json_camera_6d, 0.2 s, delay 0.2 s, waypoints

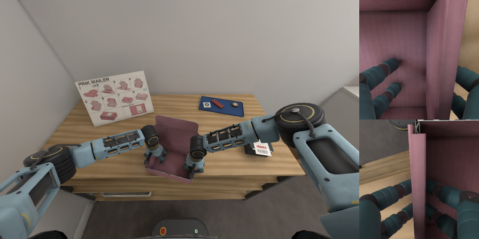R 72 253 660, 0 67 74, -96 -20 17, 3, tips 18 -10 127, 19 10 127, -19 10 127, -19 -9 127. L -128 214 707, 0 67 74, -96 -21 19, 50, tips 18 33 131, 19 -33 131, -19 -32 131, -19 33 131. Base. Head 0 48. Camera 1487, 0 -67 -74
{"right": {"position": [0.072, 0.253, 0.660], "rotation": [-0.265, 0.717, -0.645, -0.964, -0.199, 0.175], "gripper": 0.003, "thumb": [0.018, -0.010, 0.127], "index": [0.019, 0.010, 0.127], "middle": [-0.019, 0.010, 0.127], "ring": [-0.019, -0.009, 0.127]}, "left": {"position": [-0.128, 0.214, 0.707], "rotation": [-0.284, 0.712, -0.642, -0.959, -0.212, 0.189], "gripper": 0.050, "thumb": [0.018, 0.033, 0.131], "index": [0.019, -0.033, 0.131], "middle": [-0.019, -0.032, 0.131], "ring": [-0.019, 0.033, 0.131]}, "base": [0.000, 0.000, 0.000], "head": [0.000, 0.837]}

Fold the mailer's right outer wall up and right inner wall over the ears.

{"right": {"position": [0.071, 0.254, 0.662], "rotation": [-0.264, 0.718, -0.644, -0.964, -0.203, 0.170], "gripper": 0.026, "thumb": [0.018, -0.024, 0.126], "index": [0.019, 0.019, 0.123], "middle": [-0.019, 0.020, 0.123], "ring": [-0.019, -0.019, 0.123]}, "left": {"position": [-0.128, 0.214, 0.708], "rotation": [-0.273, 0.713, -0.646, -0.962, -0.205, 0.181], "gripper": 0.050, "thumb": [0.018, 0.033, 0.130], "index": [0.019, -0.032, 0.131], "middle": [-0.019, -0.032, 0.131], "ring": [-0.019, 0.033, 0.131]}, "base": [0.000, 0.000, 0.001], "head": [0.000, 0.837]}
